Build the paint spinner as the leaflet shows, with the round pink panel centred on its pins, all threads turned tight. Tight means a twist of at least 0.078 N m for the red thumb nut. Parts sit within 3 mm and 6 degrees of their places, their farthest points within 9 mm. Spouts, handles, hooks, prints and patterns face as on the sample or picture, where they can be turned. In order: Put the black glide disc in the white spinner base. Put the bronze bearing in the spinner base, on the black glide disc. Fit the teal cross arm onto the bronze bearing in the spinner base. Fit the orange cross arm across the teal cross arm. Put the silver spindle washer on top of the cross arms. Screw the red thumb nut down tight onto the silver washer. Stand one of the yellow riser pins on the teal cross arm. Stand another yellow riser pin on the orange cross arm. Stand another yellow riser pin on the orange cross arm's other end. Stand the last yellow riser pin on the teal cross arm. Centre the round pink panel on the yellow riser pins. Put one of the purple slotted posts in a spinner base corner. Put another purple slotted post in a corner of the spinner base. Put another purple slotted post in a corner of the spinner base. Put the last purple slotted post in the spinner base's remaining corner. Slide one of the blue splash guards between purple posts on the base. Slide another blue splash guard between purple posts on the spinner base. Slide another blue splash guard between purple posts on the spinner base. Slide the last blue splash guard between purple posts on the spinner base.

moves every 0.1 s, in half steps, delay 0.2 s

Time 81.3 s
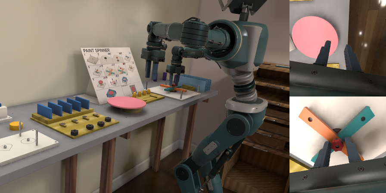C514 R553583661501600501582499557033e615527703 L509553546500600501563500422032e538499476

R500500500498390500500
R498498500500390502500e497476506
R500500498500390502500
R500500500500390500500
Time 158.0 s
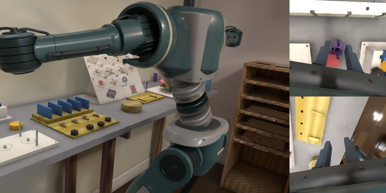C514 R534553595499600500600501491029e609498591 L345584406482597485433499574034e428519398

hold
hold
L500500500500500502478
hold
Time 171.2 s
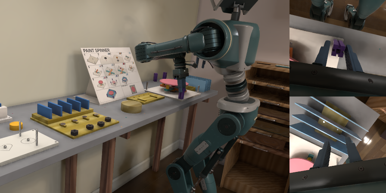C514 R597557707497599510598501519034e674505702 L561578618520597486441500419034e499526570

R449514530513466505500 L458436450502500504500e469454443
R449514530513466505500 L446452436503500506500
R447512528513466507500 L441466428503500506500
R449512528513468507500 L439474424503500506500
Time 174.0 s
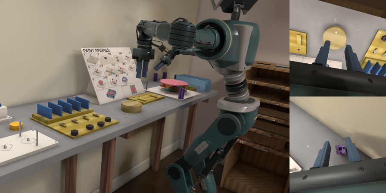C514 R526572742433573486478498598034e624528707 L499553545500600500441500419034e528501475

R500504500
R500516500500498500500
R502532502500496500500
R502544502500496500500
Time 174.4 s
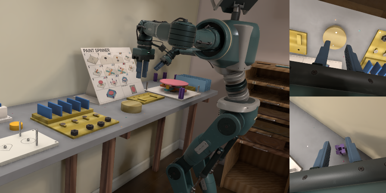C514 R526573743433573486478498597034e624528707 L499553545500600501441500419034e528501475

R500550500
R500540500
R500528500
R500514500
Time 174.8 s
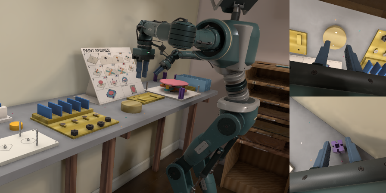C514 R526583743434573485476498597034e621532705 L499553545500600500441500419034e528501475

hold
R500500500
hold
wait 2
R500500500500500500478
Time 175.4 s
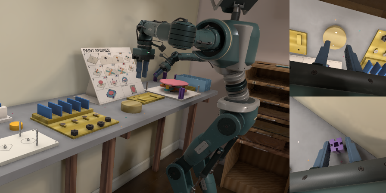C514 R526585743434573485476498597034e621533705 L499553545500600500441500419034e528501475

hold
hold
hold
hold
hold
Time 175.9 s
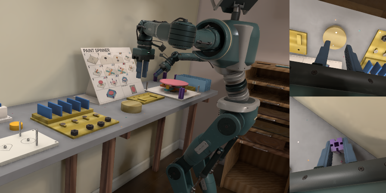C514 R526585743434573485476498597023e621533705 L499553545500600500441500419034e528501475

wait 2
R500484496500498500500
R498466486500496500500
R491452459500490500500
R486448429500484500500
R482456411500480500500
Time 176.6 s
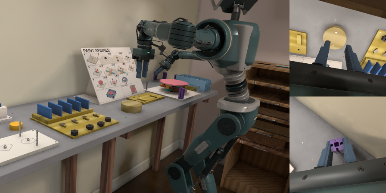C514 R525578738434573482472498596023e623531706 L499553545500600500441500419034e528501475

R481466404500478500500
R481474402500476500500
R482480399498476500500
R480482398498478500500
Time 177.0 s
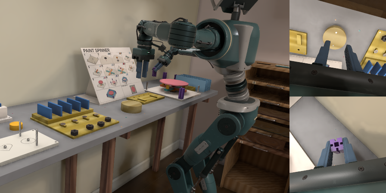C514 R521571718438574473457498590023e626529707 L499553545500600500441500419034e528501475

R480486398500478500500
R480486400500476500500
R480488400500476500500
R480490400500478500500
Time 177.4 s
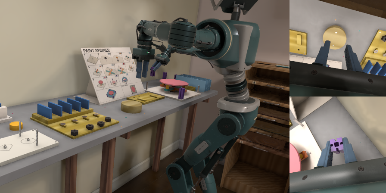C514 R517567695444574462442498582023e622530706 L499553545500600500441500419034e528501475

R482494397498478500500
R482496399498476500500e458502489
R482498399500478500500
R480500400500478500500
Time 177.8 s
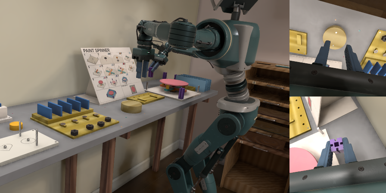C514 R513566673452573452429499570023e614531704 L499553545500600500441500419034e528501475

R483504405500478500500
R488514433500484500500
R494520464500492500500
R496514486
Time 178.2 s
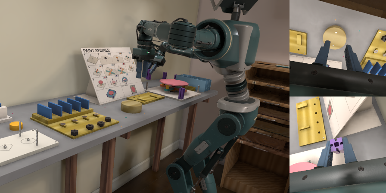C514 R509567654460574446419499559023e605533700 L498553545500600500441500419034e528501475

hold
hold
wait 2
R502504500
R502510500
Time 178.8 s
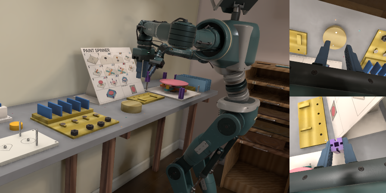C514 R509569652460574445418499558023e604534699 L499553545500600500441500419034e528501475

R502514500
R500516502
R500526500
R500538500
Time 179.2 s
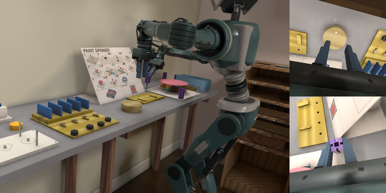C514 R509572652460573445418498558023e605535698 L499553545500600501441500419034e528501475

R500546500
R500546500
R502542500
R502534500
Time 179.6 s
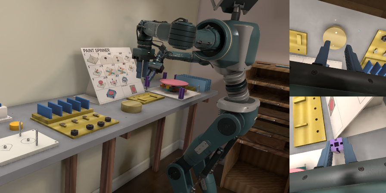C514 R509579652460573445418499558023e605538697 L499553545500600501441500419034e528501475

R500530500
R500526500
R500526500
hold
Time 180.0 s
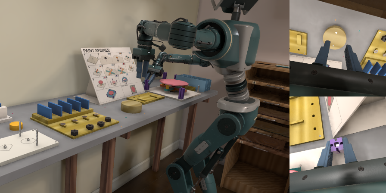C514 R509582652460573445418499558023e605540696 L499553545500600501441500419034e528501475

hold
R502514500502500500512
R502504500
R500498500
R498488500
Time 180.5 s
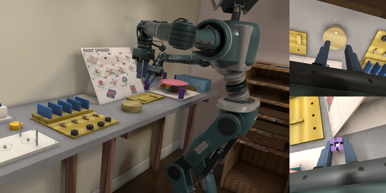C514 R509583652460574445418499558033e605540696 L498553545500600500441500419034e528501475

R500478500
R503462506
R518454530506498495500
R535456558511498491500
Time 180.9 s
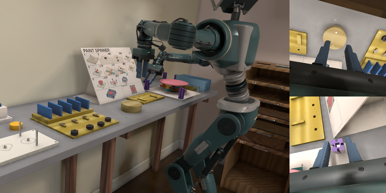C514 R510578652460574446418498558035e605538697 L498553545500600501441500419034e528501475

R548472581515500488500
R553488593517500488500
R556496598517498488500
R557500596517498488500
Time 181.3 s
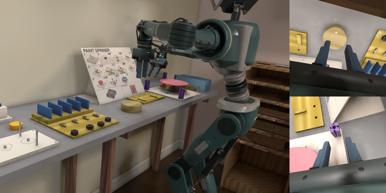C514 R519572669466582454418499558035e612530704 L499553545500600501441500419034e528501475

R559502596517500488500
R559502598519500488500
R557502598519498486500
R559502596519498486500
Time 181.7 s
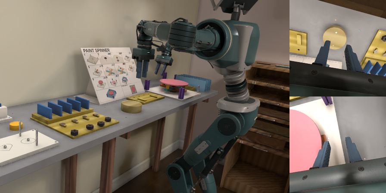C514 R532572690474590465418498557035e621525708 L499553545500600501441500419034e528501475

R559502596517500488500
R559502596517500488500
R559504596519498488500
R559504598519498488500
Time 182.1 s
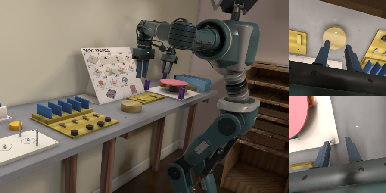C514 R545572711483596477417499556035e628520710 L499553545500600501441500419034e528501475

R559504596519500488500
R559504596519500488500
R559502596519500488500
R557502592517500488500
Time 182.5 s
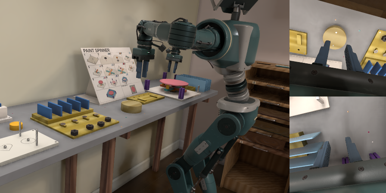C514 R558573733492599490417499555035e632517711 L499553545500600501441500419034e528501475

R545502573513500490500
R530502549509500493500
R515500524
hold
